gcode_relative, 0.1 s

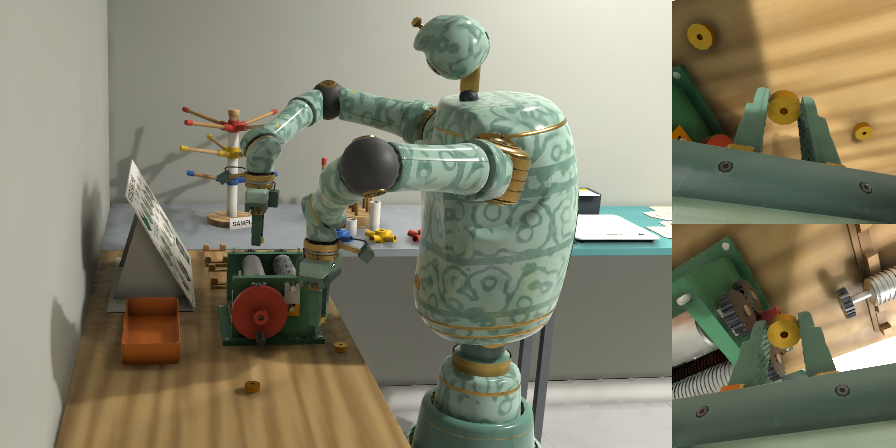R 489 -200 158, 1 0 -100, -13 -99 0, 27. L 371 171 107, 1 0 -100, 39 92 0, 27. Base. Camera 503 1817 708, -9 -97 -25, -100 8 5

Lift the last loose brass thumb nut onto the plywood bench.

T1 G91 G1 X-3.3 Y-4.6 Z-6.2 A0.0 B0.0 C-9.8 S13.9
T2 G91 G1 X-0.7 Y10.5 Z-9.0 A-0.3 B0.3 C-2.0 S14.4
